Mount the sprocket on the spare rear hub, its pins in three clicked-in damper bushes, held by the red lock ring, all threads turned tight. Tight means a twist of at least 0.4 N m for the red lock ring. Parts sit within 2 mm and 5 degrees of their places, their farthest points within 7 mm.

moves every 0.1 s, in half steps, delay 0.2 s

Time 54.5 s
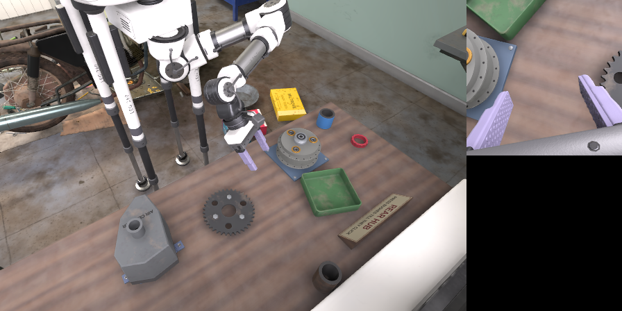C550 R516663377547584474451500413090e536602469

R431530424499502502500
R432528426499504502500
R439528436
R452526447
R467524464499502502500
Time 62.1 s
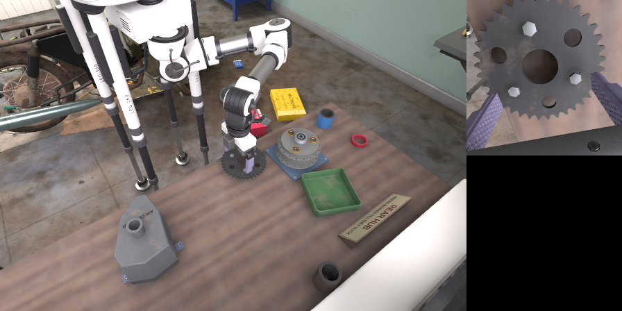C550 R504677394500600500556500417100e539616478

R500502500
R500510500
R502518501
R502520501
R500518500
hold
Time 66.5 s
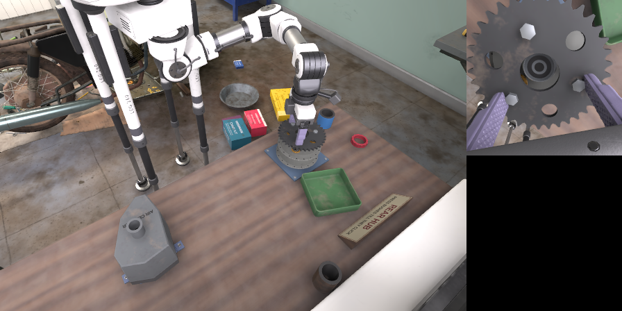C550 R549658406500600500506500400087e533611494

hold
hold
R497492501
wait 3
R502502501
R502508501500502496500
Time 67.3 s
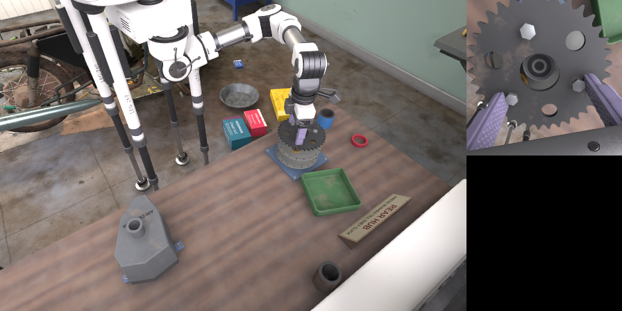C550 R549658406500600500506500400087e533611494

R502514501
R500514500
R499516502
R500516500
R500518500
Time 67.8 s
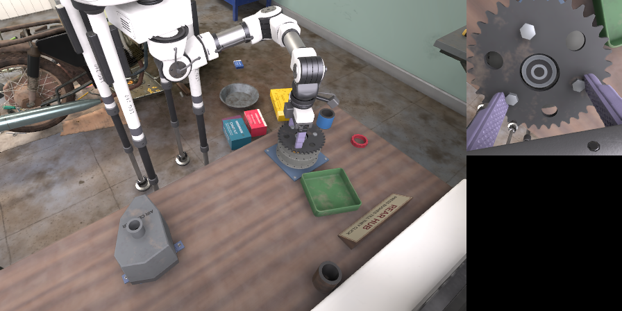C550 R549663406502600500505500400087e534613495

R500516500
R500514500
R500514500
hold
hold
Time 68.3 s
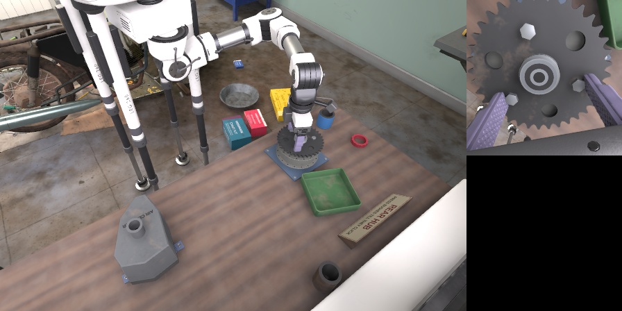C550 R549666406502600500505500400087e534614495

R500504500
R500502500499500502510
R500500500
hold
hold
R500498500
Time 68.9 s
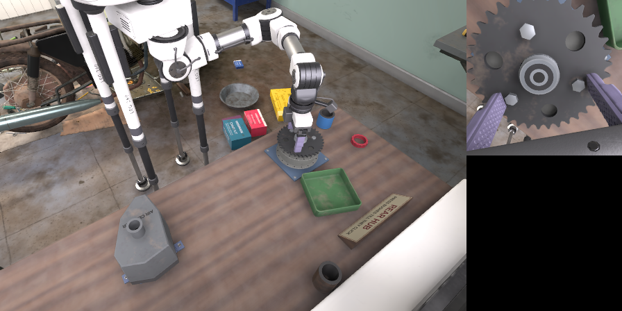C550 R549666406501600500505500400097e534615495

R502488501500498500500
R506476502
R528462506500496500500
R553454512500490500475
R578462520500486500500
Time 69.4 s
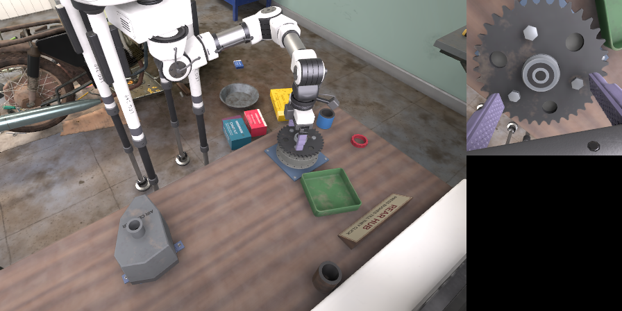C550 R552661406501600500507500400097e533612495

R594480524500484500500
R601500527500482500500
R602516525500480500500
R599532526500482500500
R596542524500482500500
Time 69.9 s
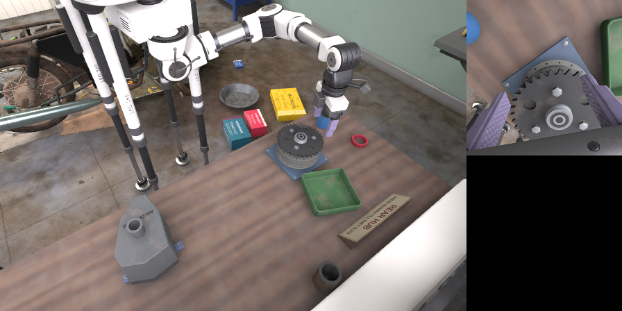C550 R579658413500600500524500403072e534611492

R594550524501482498500
R593554521501484498500
R590554522500484500500
R583552519500486500500
R569548516501488498500
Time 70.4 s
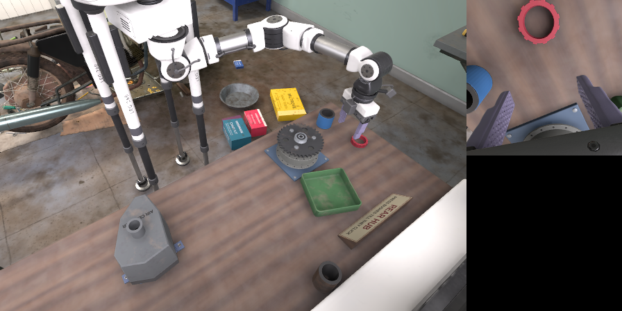C550 R603671419499600500539501408072e538618483

R549542511499490497500
R529532507
R514524503
hold
R501504498
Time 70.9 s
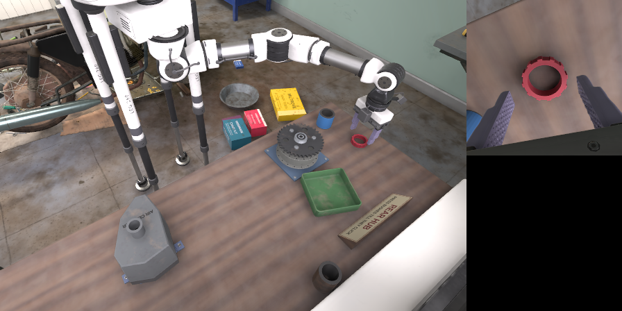C550 R613679422500600500544500410072e540624476

R500500500
hold
R500502500
R500512500
R502522501502502501500
R502526501
R500522500500502500500
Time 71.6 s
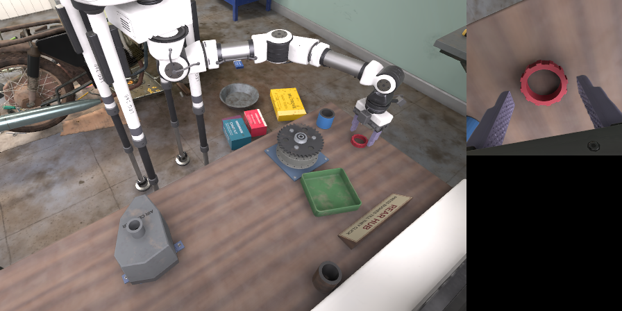C550 R613682422500600500543500410072e540625475

R500514500
hold
hold
R500500500500500500474
hold
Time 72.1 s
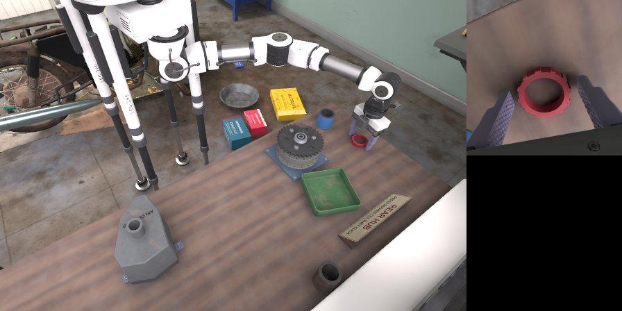C550 R613686421500600500543500410072e540627475

hold
hold
hold
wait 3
R498488499
R494474500500498500500
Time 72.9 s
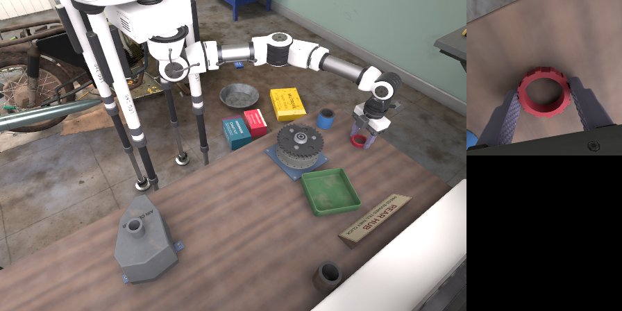C550 R613686421500600500543500410056e540627475

R478456496500492500500
R459444488500486500500
R440436483500482500500
R428434481499478502500
R422432480499476502500
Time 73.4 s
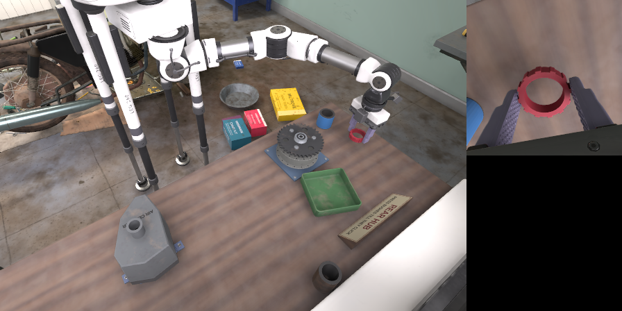C550 R605674419501600500551500414056e539620481

R420434479499474502500
R419438477499474502500e489472523
R415446475500474500500e488472521
R409460475500472500500
R403474473501470503500
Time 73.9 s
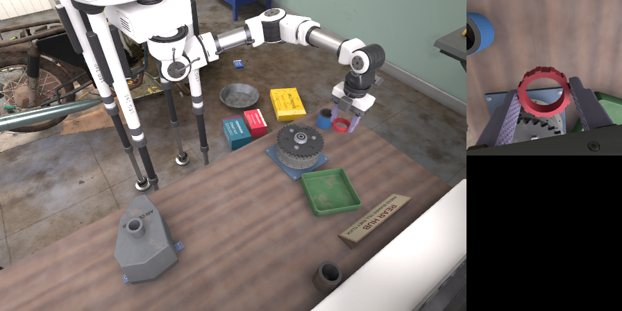C550 R583657414501600500569499428056e535611490

R405494474501468503500
R411508476499470502500
R426516480499476502500
R444520484499482502500
R466520489499490502500
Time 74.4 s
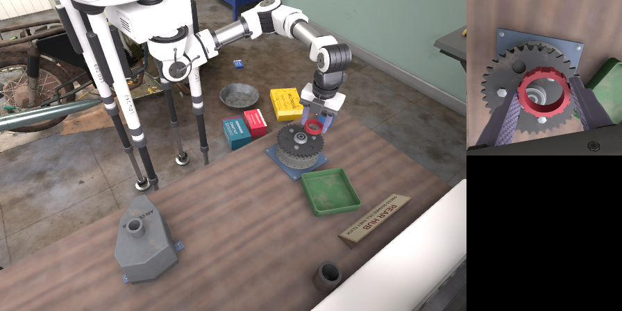C550 R560656408500600500586500449056e532606493

R481516493500494500500
R493508497
hold
hold
R500500500
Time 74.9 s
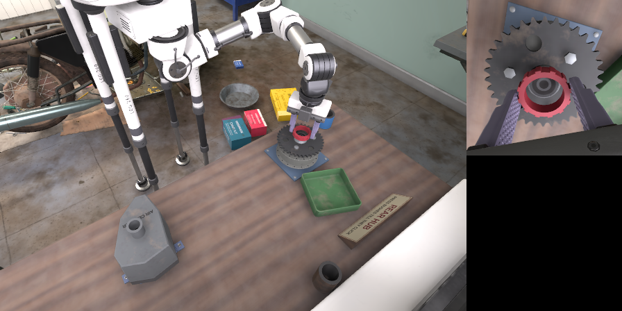C550 R554659406500600501589500454056e532606493

hold
hold
R500500500
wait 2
R502506501
R501512503
R501516503
R500516500
R500514500
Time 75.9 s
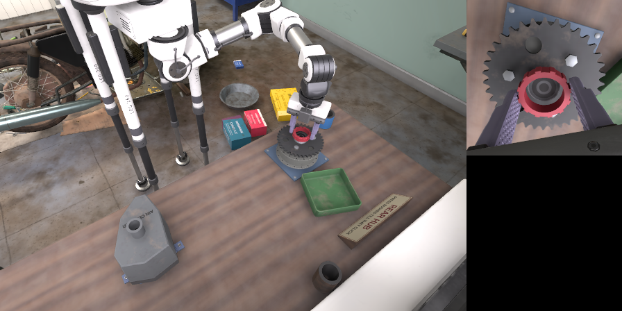C550 R555662406500600501589500454056e533607494

R500512500
R500506500498500499500
hold
hold
R500506500500520500500
R500506500500546500500e506522502
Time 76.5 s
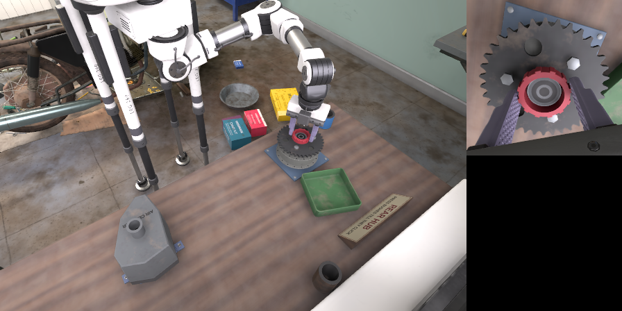C550 R554663406500600500589500454056e533608494

R500506500500576500500
R500506500500600500500
R500506500500612500500
R500506500500614500500
R500506500500614500500
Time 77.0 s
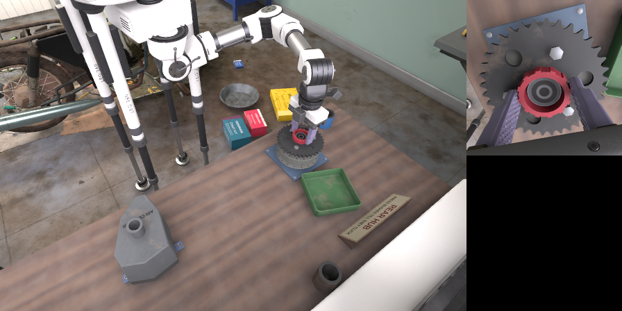C550 R555663406500600500526500403056e534613494

R500506500500614500500
R500506500500616500500
R500506500500616500500e504528500
R499506502500614500500
R499506502500614500500e499502502
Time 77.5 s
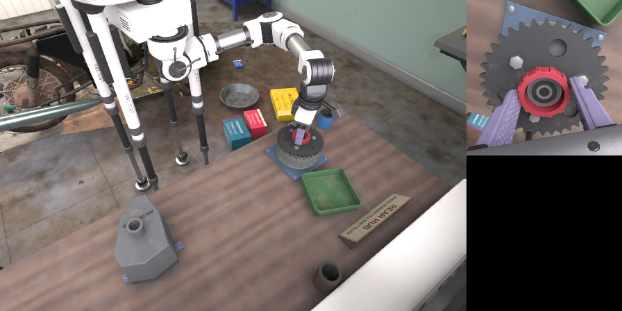C550 R554663406500600500437500422056e535618494

R499506502500614500500e497486503
R501506503500614500500
R501506503501614498500
R501506503501614498500
R502506501501614498500
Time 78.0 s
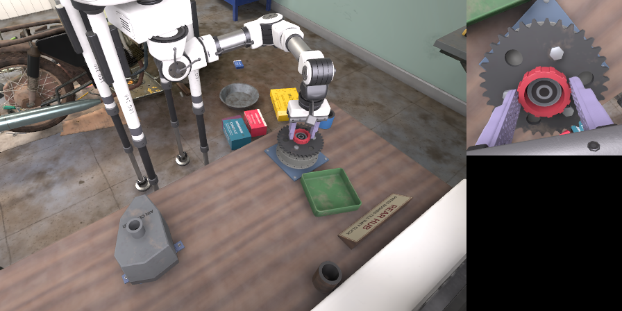C550 R554663406500600500401500515056e535619493

R502504501501616498500e497486501
R502504501501616498500
R502504501501614498500
R502504501501614498500
R502504501499614497500e500504500
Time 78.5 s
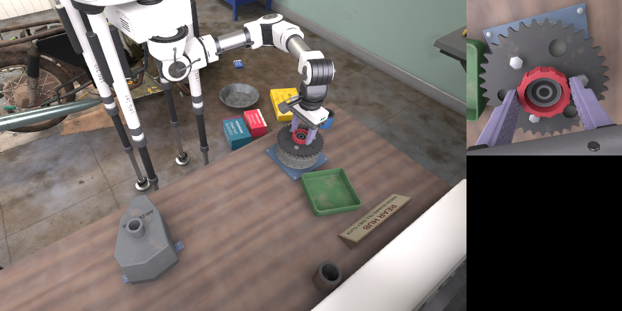C550 R554663406499600500464500593056e535619493

R502504501498614499500e496484505
R502504501498614499500
R502504501498614499500
R502504501498610499500
R502504501498588499500
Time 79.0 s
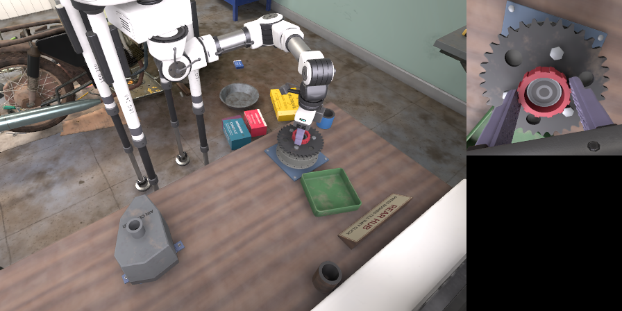C550 R554664406500600500562500578056e535619493

R502504501498562499500
R502504501500534500500
hold
hold
R502504501500500500510
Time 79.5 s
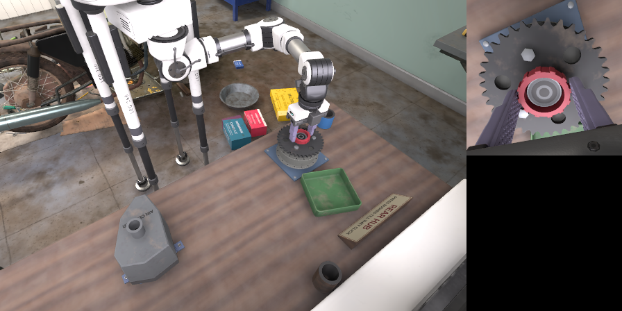C550 R554664406500600500592500540056e535621493

R502504501500500500509
hold
hold
R500500500500496500500
R500500500500474500500
R500500500500446500500
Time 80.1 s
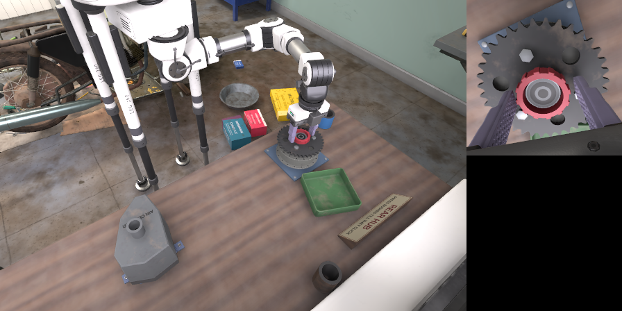C550 R555664406500600500592500540065e535621493

R500500500498418499500
R500500500498398499500
R500500500500390500500
R500500500500388500500
R498500499499386502500
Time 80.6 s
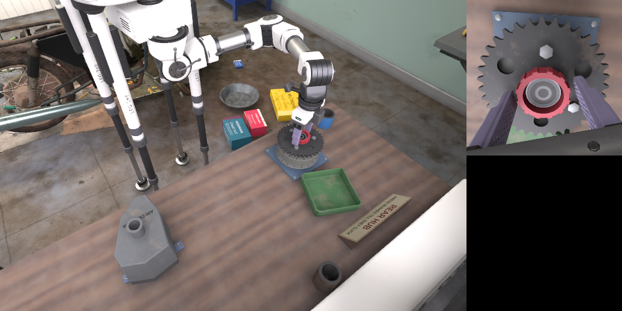C550 R555664406500600500537500593065e535618494

R500500500499386502500
R500500500500388500500
R500500500500388500500
R500498500500388500500
R500500500500386500500
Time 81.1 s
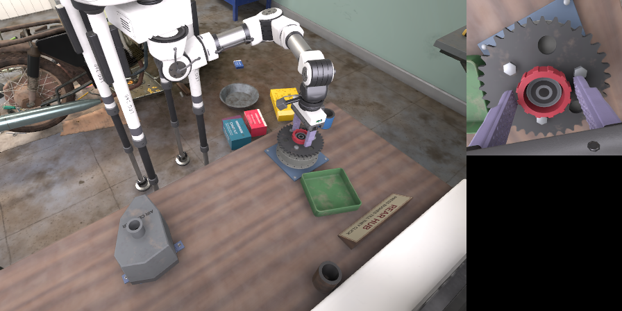C550 R554664406500600500447500585065e534612494

R500500500500386500500
R500500500498388499500
R500500500498388499500
R498500499499388502500
R501500498499388502500
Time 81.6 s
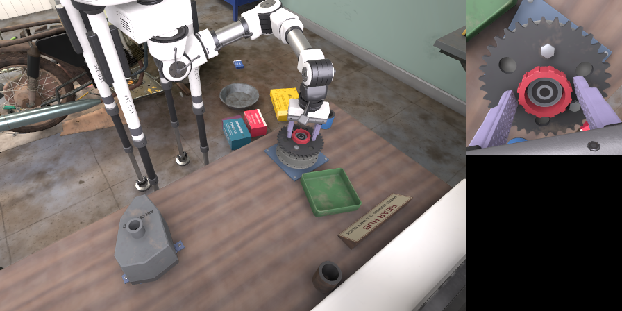C550 R555664406500600500401500486065e532605494

R500500500500386500500e496488499
R500500500500386500500e500500500
R500500500500388500500
R500500500500388500500e498496499
R500500500500388500500e502506501
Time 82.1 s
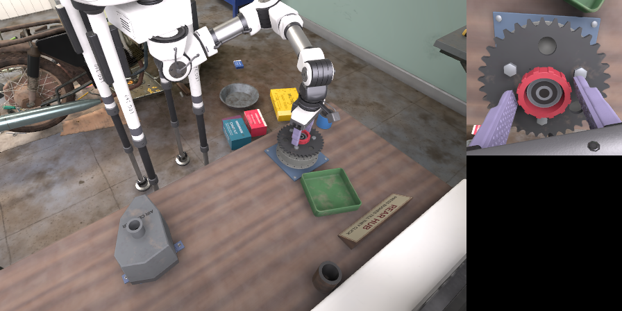C550 R555664406500600500462500407065e531601494

R500500500500386500500
R500500500500386500500e502504501
R498500499500388500500e502506501
R500502500500392500500
R500498500500406500500
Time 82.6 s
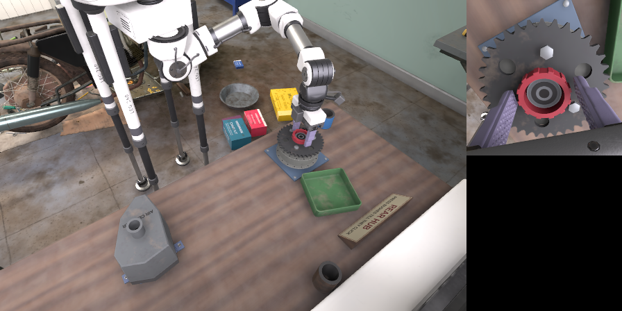C550 R554664406500600500553500415065e531602494

R500498500500428500500
R502500501500460500500
hold
hold
R500500500500500500482
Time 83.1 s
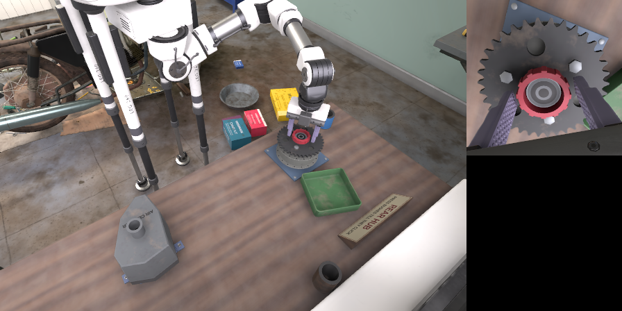C550 R555664406500600500593500463065e529597493

hold
hold
hold
R500500500
hold
R500500500500506500500
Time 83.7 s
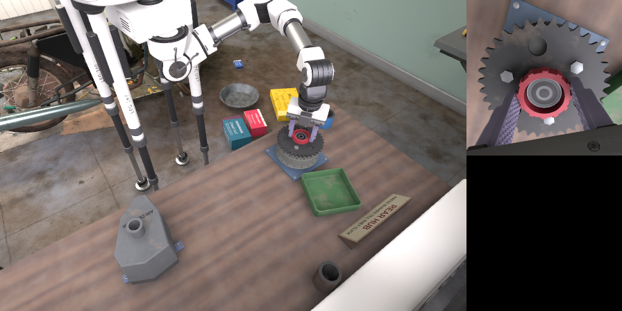C550 R554664406500600500593500463056e529597493

R500500500500530500500
R500500500500558500500
R500500500500584500500e510532508
R500500500500602500500
R500500500500610500500
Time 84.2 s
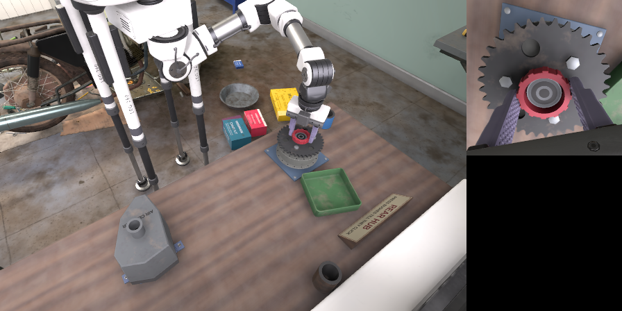C550 R554664406500600500572500431055e531601494

R500500500500612500500
R500500500500614500500
R500500500500614500500
R500500500500612500500
R500500500500612500500
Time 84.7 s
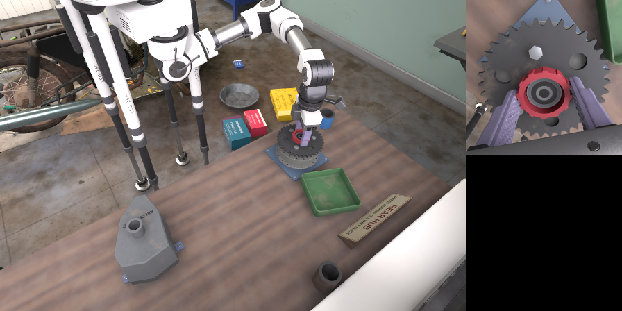C550 R554664406500600500477500403055e533609494

R500498500500614500500
R500498500500614500500
R502498501500612500500
R502498501500612500500
R502498501500612500500
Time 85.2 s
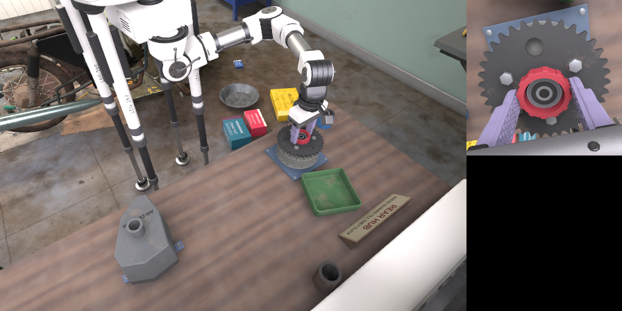C550 R554664406500600500404500471055e534615494

R502498501500614500500
R502498501500614500500
R502498501500612500500
R502498501500612500500e500500500
R502498501500612500500e497486501
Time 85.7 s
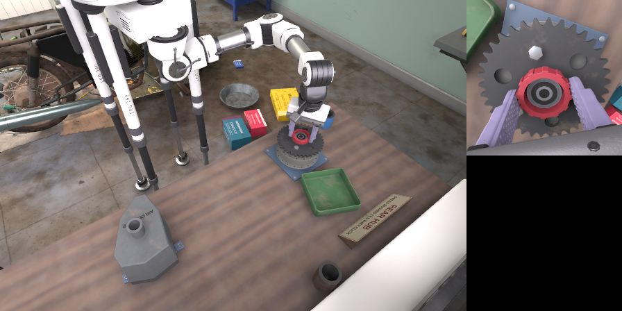C550 R554664406500600500420500560055e535619493

R502498501498612499500
R502498501498612499500
R502498501500614500500
R502498501498614499500e501504498
R502498501498612499500e497484503
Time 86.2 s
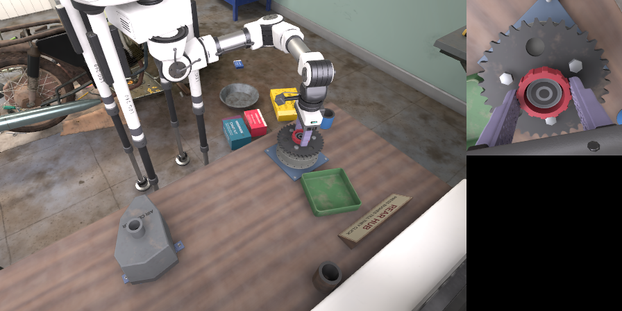C550 R554664406500600500522500598055e535620493

R502498501498610499500
R502498501498596499500
R502498501500574500500
R502498501500542500500
hold
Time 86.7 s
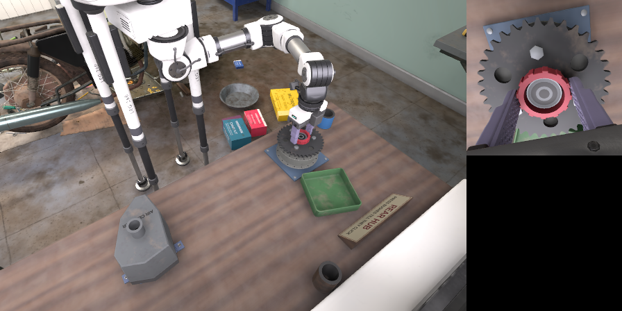C550 R554664406500600500588500548055e535620493

hold
hold
R502498501500500500510
hold
hold
hold
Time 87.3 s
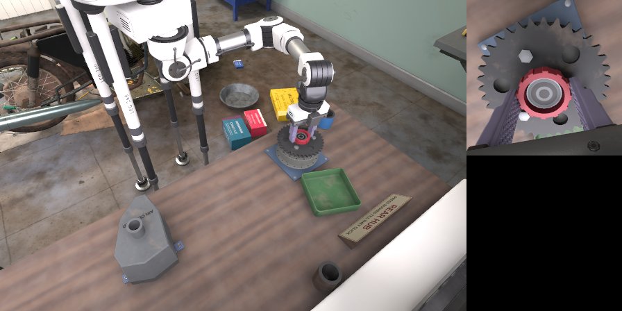C550 R555664406500600500593500536065e535620493

R500500500500484500500
R500500500500458500500
R500500500500430500500
R500500500500406500500
R498500499500392500500
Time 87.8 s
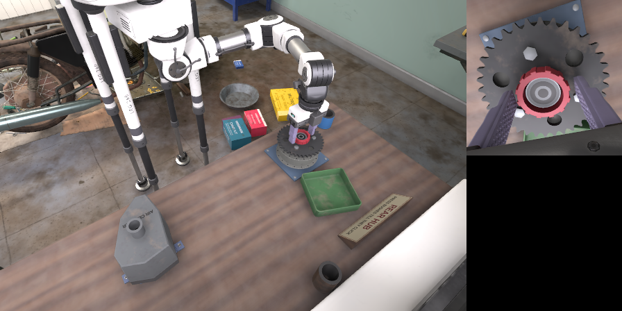C550 R555664406500600500579500561065e535619493

R498500499498388499500
R500500500498388499500
R500500500499388502500
R500500500499388502500
R500500500500386500500
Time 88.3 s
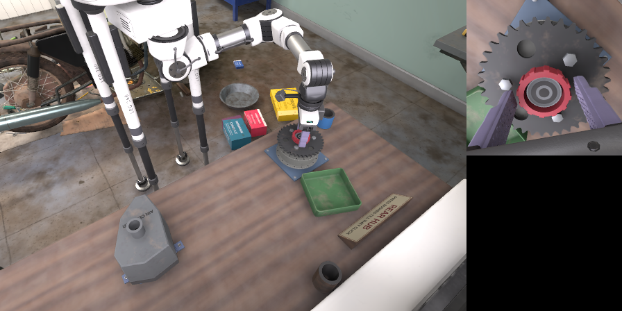C550 R555664406500600500489500599065e534614494

R500498500500386500500
R500500500500388500500
R500500500500388500500
R500500500500388500500
R500500500498388499500
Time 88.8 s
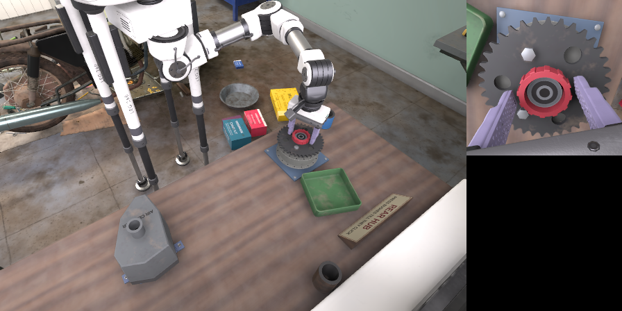C550 R555664406500600500405500531065e532607494

R500500500498386499500
R498500499499386502500
R500500500499388502500e498496499
R500498500500388500500
R500500500500386500500e502506501
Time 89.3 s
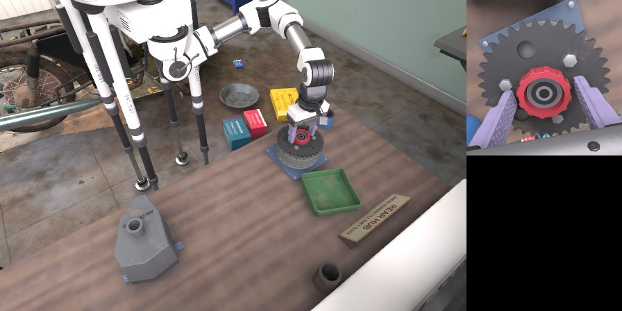C550 R555664406500600500425499433065e531601494

R500498500500388500500e504508501
R500502500500388500500
R500500500500386500500e501502498
R500500500500386500500e502506501
R500500500500388500500e501502498
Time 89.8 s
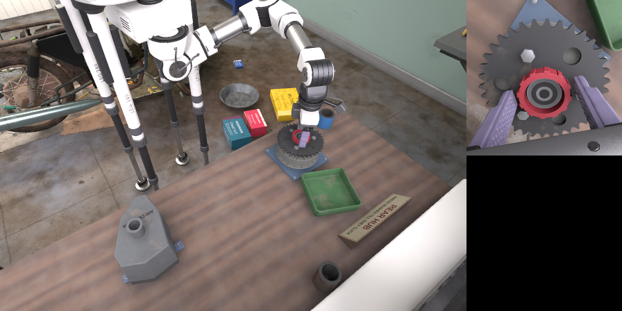C550 R554664406500600500510500401065e531601494

R500500500500388500500e502506501
R500500500500398500500
R500500500500416500500
R500500500500444500500
R500500500500474500500
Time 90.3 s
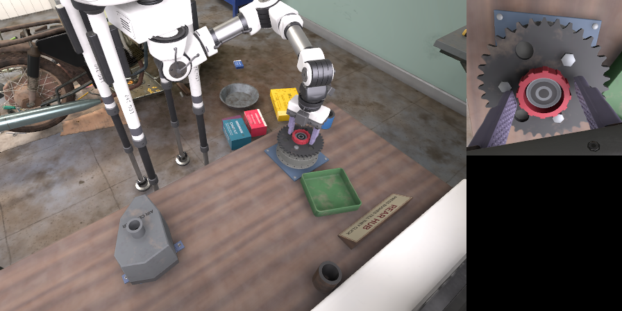C550 R555664406500600500587500450065e530601493

hold
hold
R500500500500502500481
hold
hold
hold
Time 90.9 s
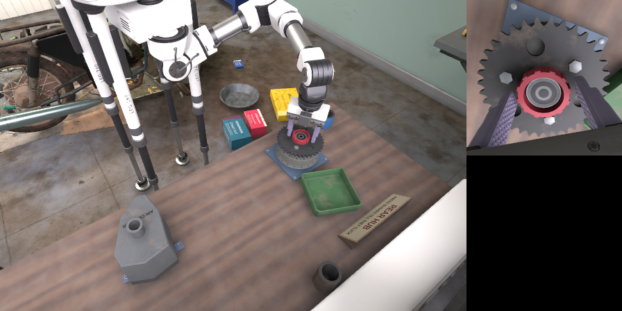C550 R555664406500600500592500460065e530600493

hold
hold
R500500500500514500500
R500500500500540500500
R500500500500568500500
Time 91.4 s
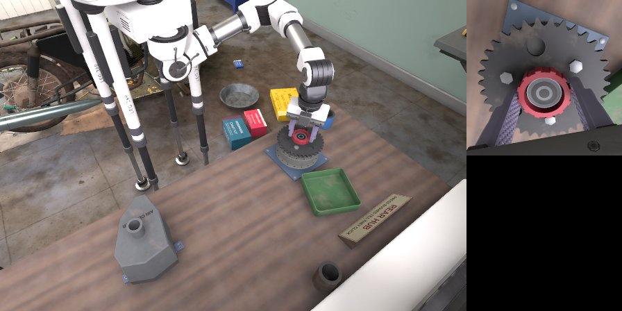C550 R554664406500600500590500457056e530600493

R500500500500592500500
R500500500500608500500e509532504
R500500500500612500500
R500500500500612500500
R500498500500614500500
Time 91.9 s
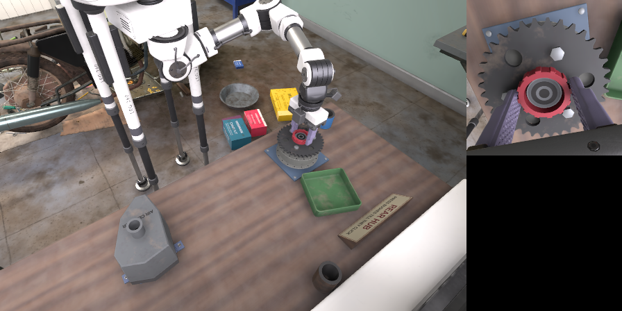C550 R554664406500600500537500407056e532607494

R500498500500614500500
R500498500500612500500
R500498500500612500500
R500498500500614500500
R502498501500614500500
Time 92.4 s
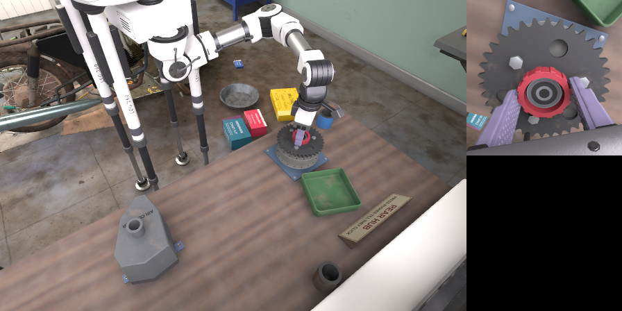C550 R554664406500600500431500428056e534613494

R502498501500612500500
R502498501500612500500e505524498
R502498501500612500500
R502498501500612500500
R502498501500614500500
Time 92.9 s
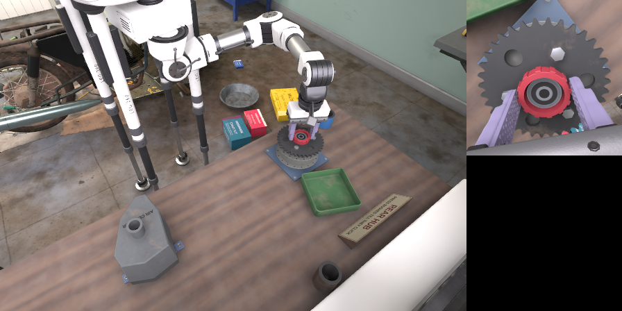C550 R554664406500600500403500524056e535619494

R502498501500614500500e497486503
R502498501500612500500
R502498501500612500500
R502498501498612499500
R502498501498612499500
